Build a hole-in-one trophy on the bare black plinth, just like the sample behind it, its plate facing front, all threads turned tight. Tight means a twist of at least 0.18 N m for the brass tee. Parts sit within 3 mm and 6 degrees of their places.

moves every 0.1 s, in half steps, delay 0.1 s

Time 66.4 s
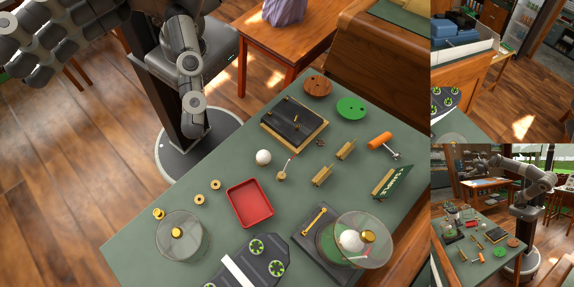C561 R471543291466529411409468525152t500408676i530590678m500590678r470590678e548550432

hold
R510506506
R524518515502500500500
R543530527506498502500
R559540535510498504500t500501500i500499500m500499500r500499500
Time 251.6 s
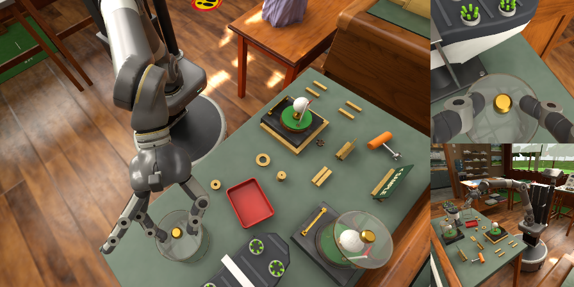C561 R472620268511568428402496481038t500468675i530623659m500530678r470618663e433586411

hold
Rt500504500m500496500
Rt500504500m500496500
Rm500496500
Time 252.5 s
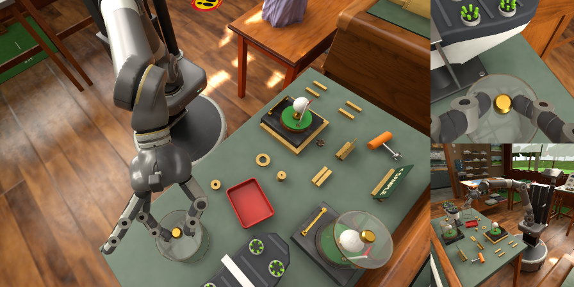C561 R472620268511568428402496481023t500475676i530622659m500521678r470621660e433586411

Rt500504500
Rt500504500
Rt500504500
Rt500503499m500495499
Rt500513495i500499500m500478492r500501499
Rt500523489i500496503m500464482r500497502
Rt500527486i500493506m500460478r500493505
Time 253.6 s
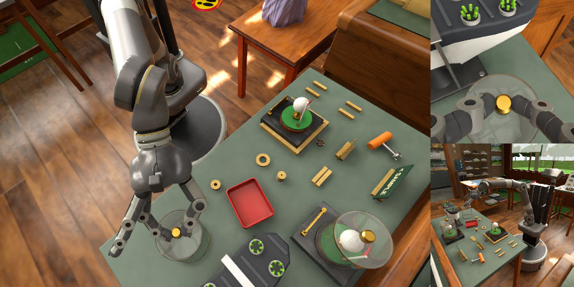C561 R472620268511568428402496481015t500481675i530610669m500519677r470610669e433586411

Rr500493504
R500494502
R500476504i500503498r500496502
R510454512r500496502
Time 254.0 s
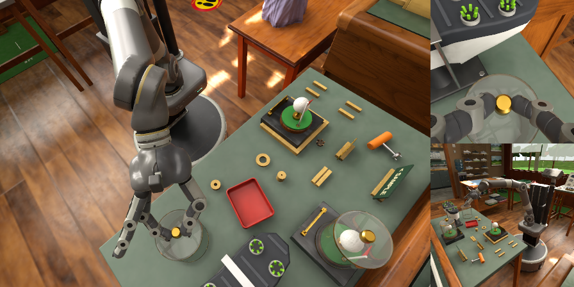C561 R472618268511568428402496481015t500481675i530605672m500519677r470603673e433586410

R525440527502496500500r500496502
R541436543504490502500
R553438555504486502500r500496502
R563442563502482502500
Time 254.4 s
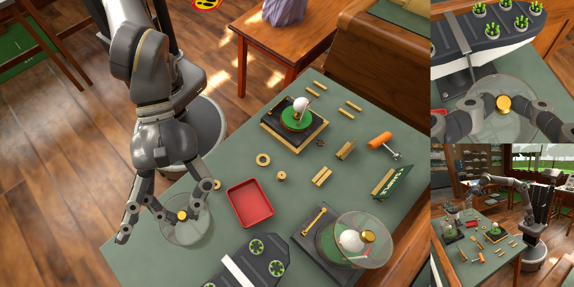C561 R479606275514570430403495476015t500481675i530605672m500519677r470600674e434585412

R564446567502480500500
R564450569504480500500r500498501
R566454570504480500500
R568458570502480500500
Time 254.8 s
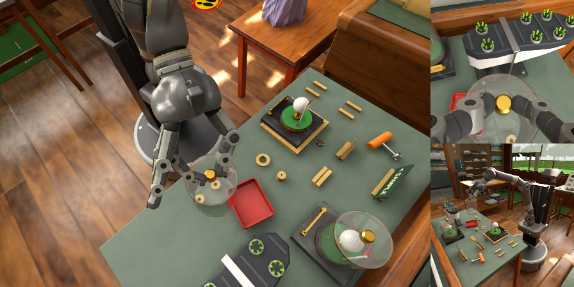C561 R494595291523571434408495462015t500481675i530605672m500519677r470597676e436584417

R568460572502480500500
R568460572502480500500
R568464572502480500500
R570466572500480498500
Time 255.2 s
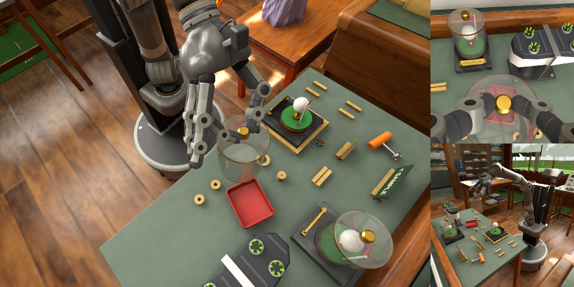C561 R511585309534572440415496447015t500481675i530605672m500519677r470597676e438583422

R570468574500480498500
R568470574500480498500
R570474574498480498500
R570476574498480498500
